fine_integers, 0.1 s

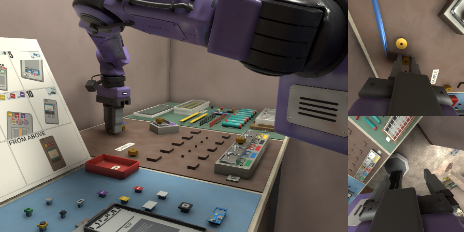R 338 -257 308, 0 0 -100, 0 -100 0, 94. L 607 288 20, 0 0 -100, -94 -35 0, 23. Base. Camera -241 587 252, 84 -50 -21, -50 -86 3
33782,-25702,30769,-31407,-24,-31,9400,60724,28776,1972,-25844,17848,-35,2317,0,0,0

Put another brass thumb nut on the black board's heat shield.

33785,-25703,30770,-31407,-23,-32,9400,60736,28774,2557,-25922,17736,-33,1225,5,0,-2
